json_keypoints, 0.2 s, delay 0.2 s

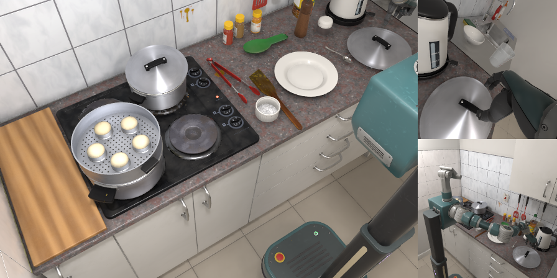R 502 -591 129, 1 0 -100, 10 -100 0, 58, tips 15 10 125, 24 83 125, 7 83 125, -10 40 66, -22 39 59. Base. Camera -180 675 1084, 49 -30 -82, -53 -85 -1
{"arm": {"points": [501.1, -591.1, 249.1, 497.9, -552.0, 129.0, 505.7, -630.1, 129.1], "thumb": [14.7, 9.6, 124.6], "index": [24.1, 83.3, 125.4], "middle": [6.7, 82.7, 125.0], "ring": [-9.6, 40.3, 66.0], "little": [-21.6, 38.9, 59.1]}, "base": [0.0, 0.0, 0.000]}

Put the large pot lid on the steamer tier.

{"arm": {"points": [495.4, -583.0, 194.9, 492.9, -548.9, 75.0, 498.6, -616.9, 74.9], "thumb": [14.8, 17.2, 124.6], "index": [23.1, 78.7, 125.4], "middle": [6.7, 77.1, 125.0], "ring": [-9.6, 40.3, 65.0], "little": [-21.4, 38.9, 59.2]}, "base": [0.0, -0.1, 0.000]}
